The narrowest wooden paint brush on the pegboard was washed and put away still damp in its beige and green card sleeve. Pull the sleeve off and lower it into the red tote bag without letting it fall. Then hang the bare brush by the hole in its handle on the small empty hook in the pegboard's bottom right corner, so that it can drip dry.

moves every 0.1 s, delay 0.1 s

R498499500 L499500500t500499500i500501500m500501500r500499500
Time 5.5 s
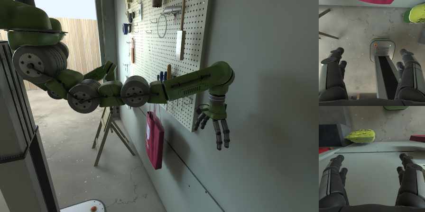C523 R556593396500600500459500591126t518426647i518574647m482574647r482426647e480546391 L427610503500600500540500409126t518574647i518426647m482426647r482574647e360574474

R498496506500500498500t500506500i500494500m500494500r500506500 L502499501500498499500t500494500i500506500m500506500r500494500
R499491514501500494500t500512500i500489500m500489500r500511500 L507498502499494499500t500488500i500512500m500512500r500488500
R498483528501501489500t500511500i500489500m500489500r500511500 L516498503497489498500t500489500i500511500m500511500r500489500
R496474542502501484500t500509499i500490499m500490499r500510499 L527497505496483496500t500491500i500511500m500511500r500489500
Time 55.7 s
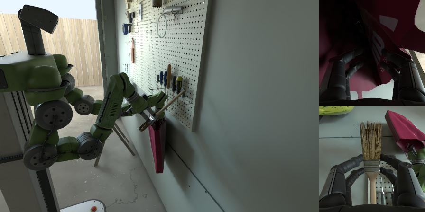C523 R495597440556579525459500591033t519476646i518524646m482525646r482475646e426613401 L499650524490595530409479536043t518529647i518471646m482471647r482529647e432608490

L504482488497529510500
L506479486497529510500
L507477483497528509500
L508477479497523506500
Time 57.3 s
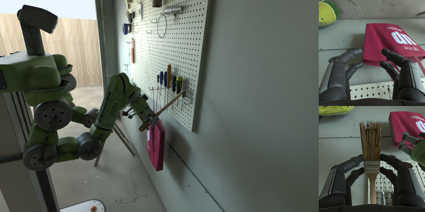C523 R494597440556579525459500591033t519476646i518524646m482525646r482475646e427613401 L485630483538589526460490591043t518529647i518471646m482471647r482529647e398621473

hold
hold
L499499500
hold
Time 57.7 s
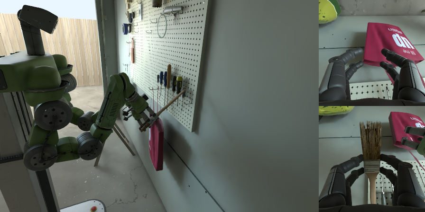C523 R495597440556579525459500591033t519476646i518524646m482525646r482475646e427614401 L483631482539588525460492591043t518529647i518471646m482471647r482529647e397622473

hold
hold
hold
hold
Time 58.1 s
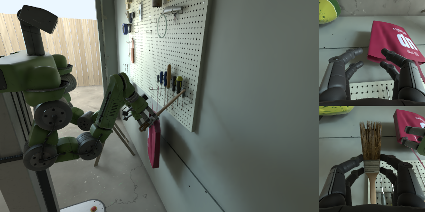C523 R494597440556579525459500591033t519476646i518524646m482525646r482475646e427614401 L483631482539588526460491591043t518529647i518471646m482471647r482529647e397621473

R499501500 L499501500
R498506500e500506500 L499506500e500508500
R498513500e500514500 L499514500e501517500
R499520500e501521501 L499521500e500523500
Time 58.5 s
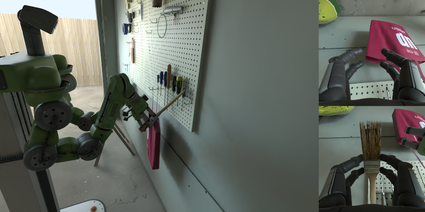C523 R494599440556579525459500591033t519476646i518524646m482525646r482475646e426617401 L483633482539588525460492591043t518529647i518471646m482471647r482529647e397625473

R500523500e501524501 L499524500e499524500
R499522500e500523500 L499523500e500523500
R498516499e500517500 L499517499e501519500
R498508499 L499507499
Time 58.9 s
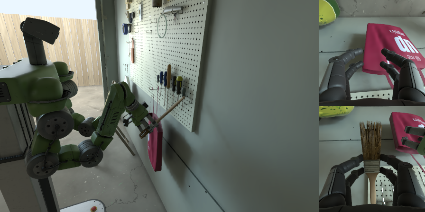C523 R494609440556579525459500591033t519476646i518524646m482525646r482475646e426626401 L483643482539588526460491591043t518529647i518471646m482471647r482529647e397635473

hold
R499499500
hold
hold
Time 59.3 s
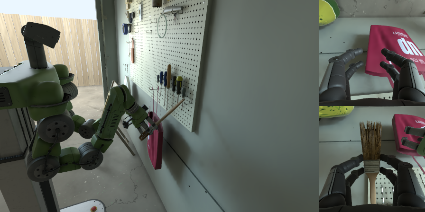C523 R494610440556579525459500591033t519476646i518524646m482525646r482475646e426627401 L483644482539588526460491591043t518529647i518471646m482471647r482529647e397635473

L499500500
hold
hold
hold
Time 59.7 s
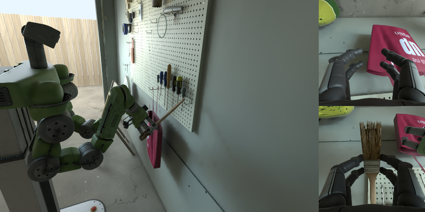C523 R494611440556579525459500591033t519476646i518524646m482525646r482475646e427627401 L483644482539588526460491591043t518529647i518471646m482471647r482529647e397635473

hold
hold
hold
hold
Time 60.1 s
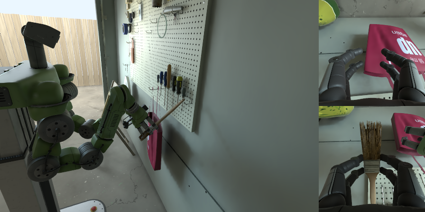C523 R494611440556579525459500591033t519476646i518524646m482525646r482475646e426627401 L483644482539588526460491591043t518529647i518471646m482471647r482529647e397635473

hold
R499500500
R500503501
R502505502
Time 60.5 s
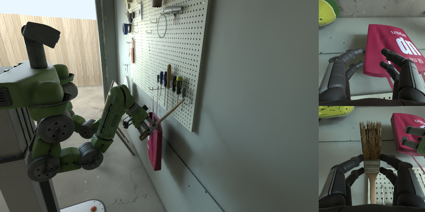C523 R495611440556579525459500591033t519476646i518524646m482525646r482475646e427627401 L483644482539588526460491591043t518529647i518471646m482471647r482529647e397635473

R502505502
R502505502
R502504502
R502504501e501502499
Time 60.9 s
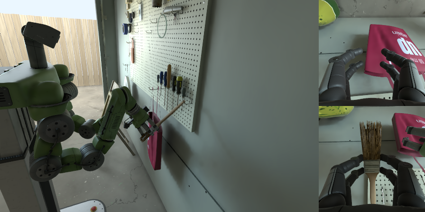C523 R496614441556579525459500591033t519476646i518524646m482525646r482475646e428630402 L483644482539588526460491591043t518529647i518471646m482471647r482529647e397635473

R502505501e499503499
R503507502501501498500e498507499
R506509504502501496500
R507511504503500495500
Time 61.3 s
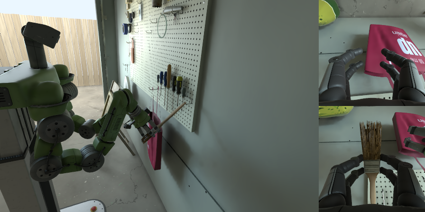C523 R498616442558578525460500592033t518476646i518524646m482525646r482475646e427633402 L483644482539588525460492591043t518529647i518471646m482471647r482529647e397635473

R504507503502500496500
R501502501501500498500
hold
R498499499
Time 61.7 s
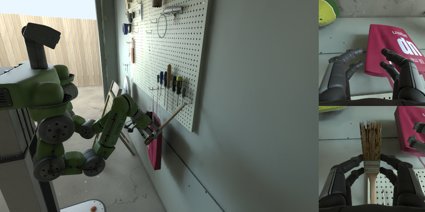C523 R500619443561574527460500592033t518476646i518524646m482525646r482475646e428637402 L483644482539588525460492591043t518529647i518471646m482471647r482529647e397635473

R499501500500500499500
R506509503502499495500
R513518506505499490500
R519523509507500486500
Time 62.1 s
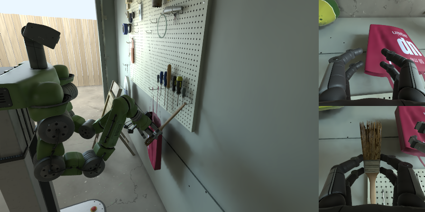C523 R502622444565570529459500591033t518476646i518524646m482525646r482475646e427644401 L483644482539588525460492591043t518529647i518471646m482471647r482529647e397635473

R523524511508500484500
R525522513508500483500
R525520513509500483500
R527518514509500483500
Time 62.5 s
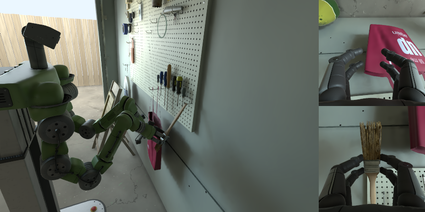C523 R514631449579550535459501591033t518476646i518524646m482525646r482475646e420657396 L483644482539588525460491591043t518529647i518471646m482471647r482529647e397635473

R528516514509500483500
R528514515509500483500
R527511514508500484500
R526509513507499485500
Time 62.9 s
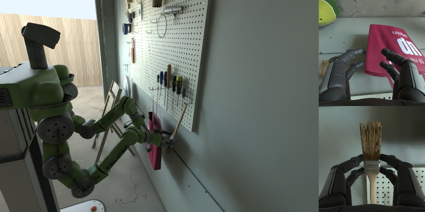C523 R527638455588525539460500591033t518476646i518524646m482525646r482475646e416661393 L483644482539588526460491591043t518529647i518471646m482471647r482529647e397635473

R525506513506500487500
R523504512505500489500
R519502510504500491500
R513501507503500493500
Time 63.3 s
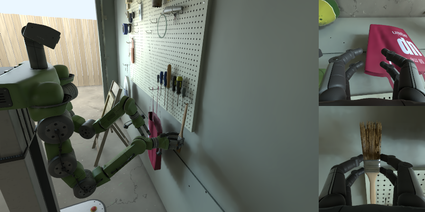C523 R538640460591506541459500591033t518476646i518524646m482525646r482475646e420661395 L483644482539588526460491591043t518529647i518471646m482471647r482529647e397635473

R507501504
R503500501
R500499500500500499500
R499499500
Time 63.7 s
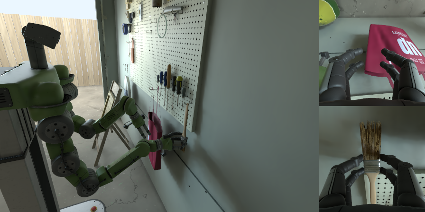C523 R541640461591501541459500591033t518476646i518524646m482525646r482475646e421661396 L483644482539588525460491591043t518529647i518471646m482471647r482529647e397635473

hold
hold
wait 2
R499499501
hold
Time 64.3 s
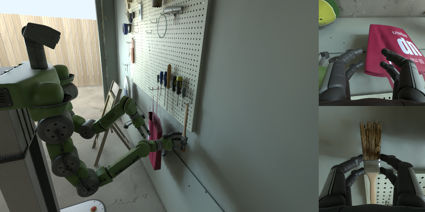C523 R541640461591500541459501591033t518476646i518524646m482525646r482475646e421661396 L483644482539588526460491591043t518529647i518471646m482471647r482529647e397635473

R499499500
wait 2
Rt500510497i501483495m501483495r501517495
Rt500501500i500499500m500499500r500501500
Rt500499500i500501500m500501500r500499500
Rt500499500i500501500m500501500r500499500
Rt500498500i500501500m500501500r500499500
Rt500498500i500502500m500502500r500498500
Rt500491500i500509500m500509500r500491500
